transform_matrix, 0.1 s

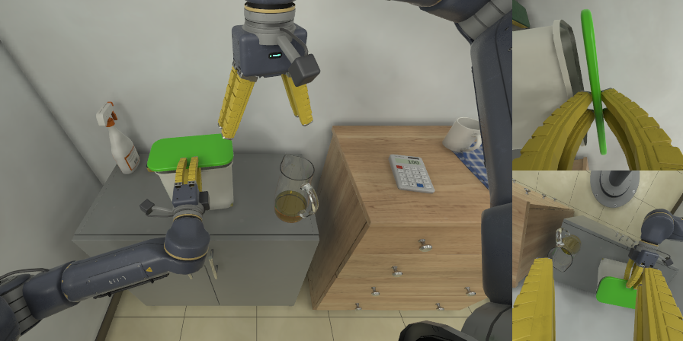R 429 -123 1249, 0 0 -100, -5 100 0, 110. L 591 35 1048, 99 -11 7, -7 1 100, 10. Camera 99 -20 1487, 68 -18 -71, -25 -97 0
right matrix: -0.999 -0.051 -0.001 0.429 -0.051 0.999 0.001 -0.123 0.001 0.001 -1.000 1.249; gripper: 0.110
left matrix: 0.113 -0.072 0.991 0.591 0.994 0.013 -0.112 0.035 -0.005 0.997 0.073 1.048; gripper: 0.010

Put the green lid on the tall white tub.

left matrix: 0.113 -0.073 0.991 0.591 0.994 0.013 -0.112 0.036 -0.005 0.997 0.074 1.048; gripper: 0.001
